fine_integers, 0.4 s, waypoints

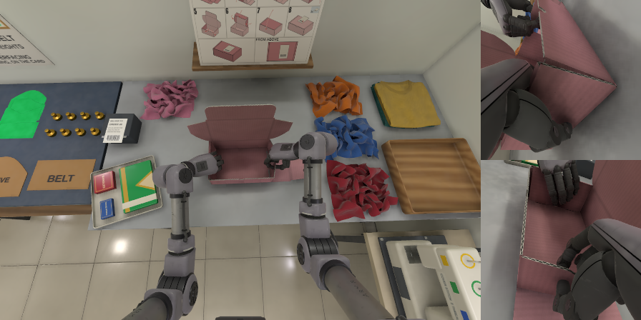R 467 -130 843, -22 13 -97, 38 92 4, 0, tips 13 38 108, 21 49 109, 5 46 61, -12 43 56, -28 39 49. L 484 120 825, 49 -1 -87, -14 99 -9, 15, tips 15 -38 123, 22 -67 124, 5 -69 124, -13 -70 121, -33 -70 109. Base. Head 0 69. Camera 217 0 1571, 36 0 -93, 0 -100 0
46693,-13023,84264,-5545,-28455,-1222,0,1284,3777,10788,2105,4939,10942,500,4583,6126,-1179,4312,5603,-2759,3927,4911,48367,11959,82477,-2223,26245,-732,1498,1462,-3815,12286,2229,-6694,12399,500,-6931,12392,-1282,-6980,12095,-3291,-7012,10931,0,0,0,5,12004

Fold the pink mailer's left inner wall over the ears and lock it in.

46081,-12934,83386,-5396,-28104,-1134,0,1847,5463,9826,2019,3372,9684,500,4541,6316,-1171,4320,5606,-2732,3938,5136,48160,11618,82516,-2116,24881,-895,35,1859,-6310,11089,2169,-5759,12130,500,-6714,12305,-1301,-6800,12050,-3259,-6760,10932,0,-3,-1,-17,12003
